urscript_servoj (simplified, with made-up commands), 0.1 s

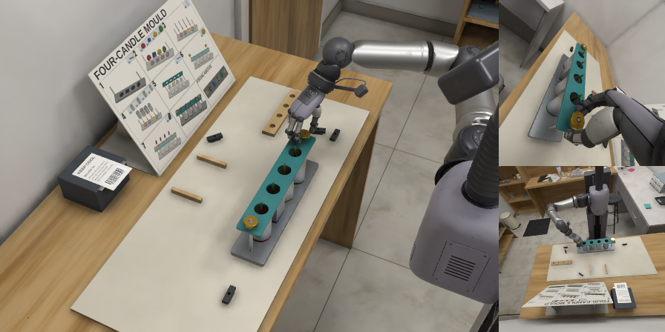R joints 98 81 89 110 -65 -66 -38, 438 -223 124, -1 -1 -100, 44 90 -1, 33, tips 12 16 105, 20 62 105, 5 62 106, -8 35 51. Torso joints 691. Base. Camera 123 739 1063, 30 -63 -72, -90 -43 0
servoj([1.7034, 1.4156, 1.5480, 1.9280, -1.1332, -1.1494, -0.6684])
rq_move(149)
set_thumb([0.012, 0.016, 0.105])
set_index([0.020, 0.062, 0.105])
set_middle([0.005, 0.062, 0.106])
set_ring([-0.008, 0.035, 0.051])
set_torso([0.691])
set_base([0.000, 0.000, 0.0000])

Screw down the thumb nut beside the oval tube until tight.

servoj([1.6904, 1.2346, 1.5420, 1.6802, -0.9117, -1.4523, -1.2792])
rq_move(152)
set_thumb([0.012, 0.017, 0.105])
set_ring([-0.008, 0.034, 0.055])
set_base([0.000, 0.000, -0.0003])
